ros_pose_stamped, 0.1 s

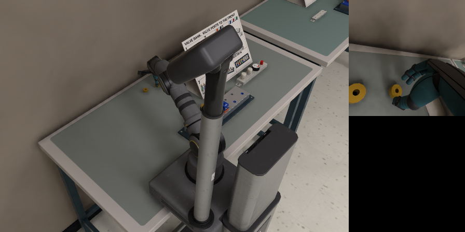R 610 -285 32, 0 0 -100, 60 -80 0, 36, tips 12 15 105, 20 64 106, 5 64 105. Base. Camera -400 639 1173, 49 -50 -71, -72 -69 0
pose: {position: {x: 0.6096, y: -0.2850, z: 0.0320}, orientation: {x: -0.949, y: -0.315, z: 0.000, w: 0.001}}
gripper: {position: 0.0362}
thumb: {thumb_x: 0.0122, thumb_y: 0.0149, thumb_z: 0.1048}
index: {index_x: 0.0202, index_y: 0.0635, index_z: 0.1057}
middle: {middle_x: 0.0053, middle_y: 0.0639, middle_z: 0.1050}
base: {forward: 0.0000, left: 0.0000, turn_left: 0.000}

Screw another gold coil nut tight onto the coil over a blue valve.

pose: {position: {x: 0.6093, y: -0.2817, z: 0.0161}, orientation: {x: -0.949, y: -0.317, z: -0.001, w: 0.001}}
gripper: {position: 0.0359}
thumb: {thumb_x: 0.0123, thumb_y: 0.0149, thumb_z: 0.1048}
middle: {middle_x: 0.0055, middle_y: 0.0632, middle_z: 0.1055}
